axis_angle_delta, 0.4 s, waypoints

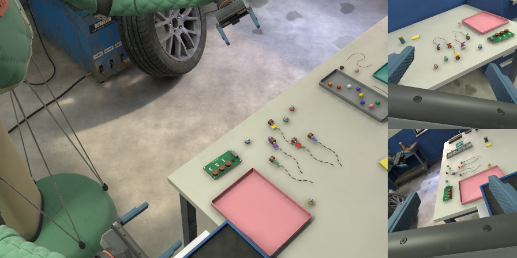R 510 -648 282, 78 60 -16, 56 -79 -24, 104. L 865 95 223, 21 -95 -24, -90 -10 -42, 109. Camera 541 -1119 1141, 8 65 -75, 99 -14 -2

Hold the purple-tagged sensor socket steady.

right position: 1.8 2.1 -0.3; rotation: -1.00 -0.10 0.01 4.8; gripper: 9.2
left position: 3.9 -3.3 -3.6; rotation: 0.69 -0.69 0.23 37.3; gripper: 10.0
